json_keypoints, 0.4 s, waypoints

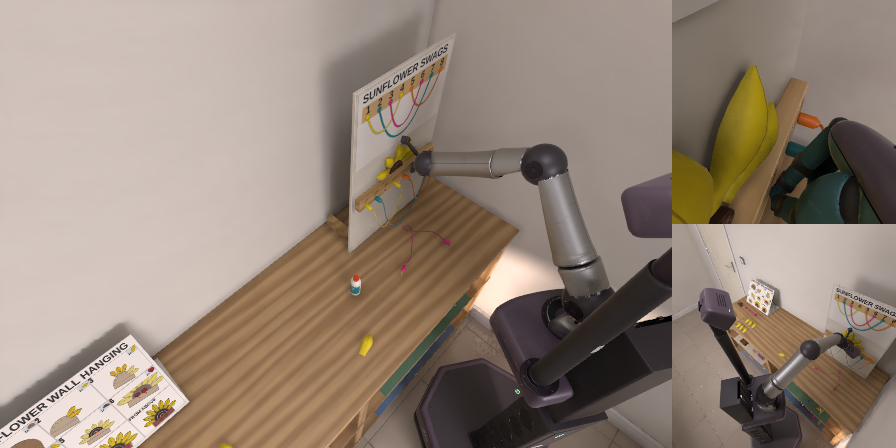R 716 211 1077, 38 25 -89, 56 -83 0, 0, tips 13 44 123, 17 51 125, 6 45 63, -10 43 56, -22 42 51. Base. Camera -260 686 2096, 61 -12 -79, -20 -98 -1
{"arm": {"points": [670.0, 180.6, 1183.2, 710.2, 219.5, 1076.6, 721.4, 202.9, 1076.6], "thumb": [12.8, 43.9, 122.8], "index": [16.9, 51.1, 125.4], "middle": [6.5, 45.0, 62.9], "ring": [-9.9, 43.1, 55.8], "little": [-21.7, 41.6, 50.5]}, "base": [0.0, 0.0, 0.000]}

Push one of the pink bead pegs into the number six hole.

{"arm": {"points": [670.3, 181.1, 1183.1, 706.0, 226.8, 1076.5, 726.2, 196.9, 1076.6], "thumb": [14.9, 25.8, 124.4], "index": [14.8, 69.4, 125.9], "middle": [6.5, 43.7, 71.3], "ring": [-9.8, 39.8, 65.1], "little": [-21.4, 39.3, 59.1]}}
